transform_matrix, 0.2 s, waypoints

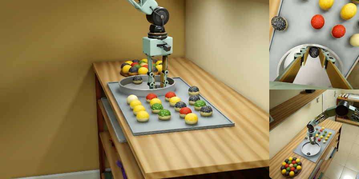R 1003 163 45, -1 0 -100, -97 -26 1, 41. Base. Camera 520 -1830 630, 18 94 -28, 98 -19 -2
matrix: 0.261 -0.965 -0.007 1.003 -0.965 -0.261 0.003 0.163 -0.005 0.006 -1.000 0.045; gripper: 0.041
base: 0.000 0.000 0.000

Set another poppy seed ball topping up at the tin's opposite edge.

matrix: 0.255 -0.967 0.005 1.003 -0.967 -0.255 0.002 0.163 0.000 -0.006 -1.000 0.043; gripper: 0.052
